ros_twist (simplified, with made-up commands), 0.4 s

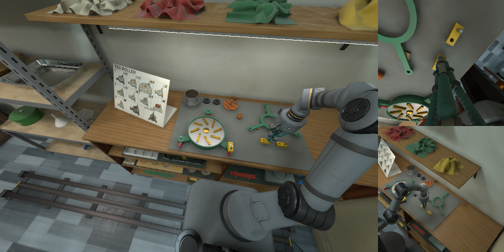R 448 -204 61, 0 0 -100, -33 -94 0, 9. Base. Camera 12 182 676, 58 11 -81, 18 -98 0

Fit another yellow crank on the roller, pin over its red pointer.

twist: {linear: {x: 0.049, y: 0.127, z: 0.045}, angular: {x: 0.00, y: 0.01, z: -0.55}}
gripper: {position: 0.000}
cmd_vel: {linear: {x: 0.000, y: 0.000}, angular: {z: 0.000}}
